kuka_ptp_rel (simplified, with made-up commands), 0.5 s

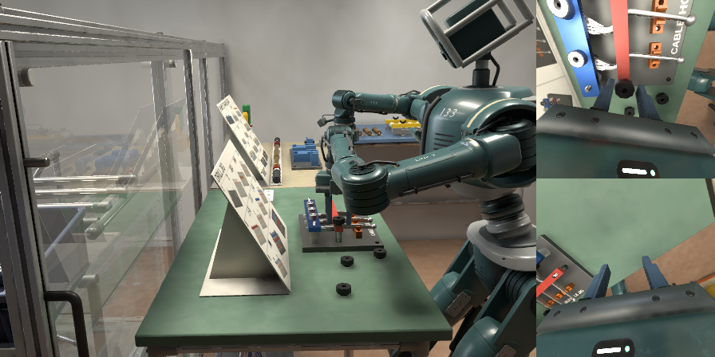R joints 100 96 -90 128 -85 98 57, 301 -399 135, 0 -1 -100, -42 -91 1, 56. L joints 77 15 -80 108 80 -100 165, 363 -4 78, 0 1 -100, -96 28 0, 39. Torso joints 375. Base. Camera 505 1224 493, 3 -97 -24, -100 -2 -4

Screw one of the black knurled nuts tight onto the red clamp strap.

R: PTP_REL {A1 0.03, A2 0.06, A3 0.05, A4 0.11, A5 0.02, A6 0.04, A7 0.05}
L: PTP_REL {A1 0.01, A2 0.04, A3 0.04, A4 0.13, A5 0.05, A6 -0.05, A7 0.34}
L: GRIP(0.0)
